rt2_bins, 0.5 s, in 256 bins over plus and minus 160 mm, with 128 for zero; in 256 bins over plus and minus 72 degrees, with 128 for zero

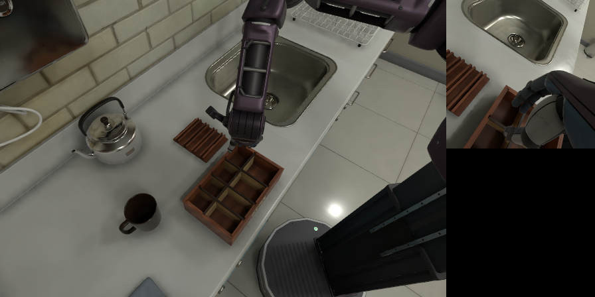R 407 -243 160, 32 2 -95, -68 -69 -24, 26, tips 12 20 104, 20 59 105, 5 59 105, -8 33 55, -18 32 50. Base. Camera 501 129 727, -9 -54 -84, -99 13 2

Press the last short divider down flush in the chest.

0 126 128 171 148 71 122 148 128 126 128 128 130 128 128 129 128 128 128 128 128 128 128 128 128 128
